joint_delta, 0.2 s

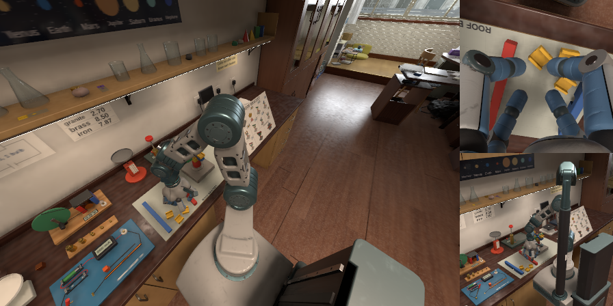R joints 53 -86 5 137 0 39 -30, 381 9 112, 0 0 -100, 45 89 0, 42, tips 0 -30 157, 31 0 157, 0 30 157, -30 0 157. Torso joints 564. Base. Camera -5 104 777, 47 -51 -72, -74 -68 0

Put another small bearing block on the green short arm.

R520465573499500429536499t500500500i500500500m500500500r500500500 B500500500
